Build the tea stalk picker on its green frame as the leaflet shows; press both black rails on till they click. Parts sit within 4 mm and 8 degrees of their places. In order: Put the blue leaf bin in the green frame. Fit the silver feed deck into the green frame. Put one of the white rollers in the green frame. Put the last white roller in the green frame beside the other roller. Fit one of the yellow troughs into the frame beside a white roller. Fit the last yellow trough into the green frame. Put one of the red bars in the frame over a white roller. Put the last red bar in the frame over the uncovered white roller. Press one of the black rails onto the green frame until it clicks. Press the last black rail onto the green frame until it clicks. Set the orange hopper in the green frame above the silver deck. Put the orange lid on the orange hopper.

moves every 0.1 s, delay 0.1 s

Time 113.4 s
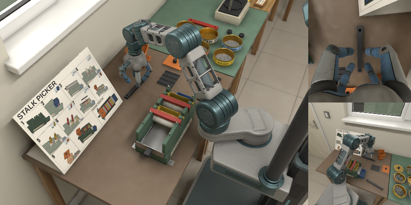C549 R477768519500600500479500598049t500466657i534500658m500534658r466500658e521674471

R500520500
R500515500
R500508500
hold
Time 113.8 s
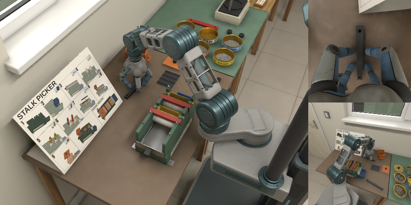C549 R477775519500600499479501598049t500466657i534500658m500534658r466500658e519676473

hold
Rt500506500i494500500m500493500r507500500
Rt500512500i488500500m500487500r513500500
Rt500512500i488500500m500487500r513500500
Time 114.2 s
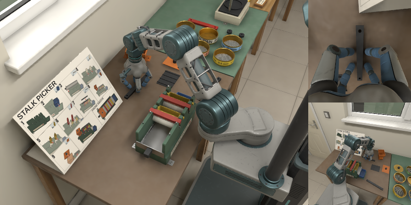C549 R477776519500600500479500598039t500471658i530500658m500529658r471500658e519676472

Ri489500500m500494499r507500499
Rt500501500i499500500
R500501500t500514493i479500489m500477488r523500488
Rt500526483i462500473m500459472r541500472
Rt500533477i453500461m500452461r548500461
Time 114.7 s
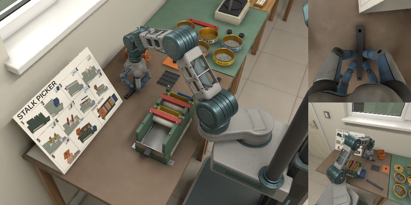C549 R477776519500600500479500598025t500478657i523500657m500522657r478500657e519676473

Rt500533477i452500459m500451458r549500458
Ri452500458m500451457r549500457
hold
hold
R501491498
